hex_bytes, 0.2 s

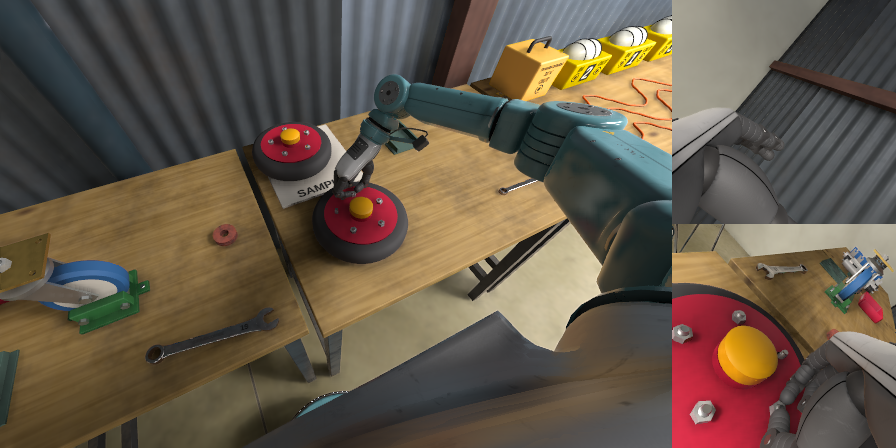R 37 481 436, 1 100 0, -84 1 -54, 1, tips 18 35 106, 18 59 108, 7 43 72. L -552 -96 73, -34 -2 94, 91 26 34, 96, tips 15 12 123, 21 -106 124, 4 -106 125. Base. Head -25 54. Camera 535, 0 81 59, 100 0 0

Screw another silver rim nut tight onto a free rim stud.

7FB7F28017EE7F1CC2FFF80283A7CC80C7C07C6800800800800800800800800800000800800800800800800800800800800800800800800
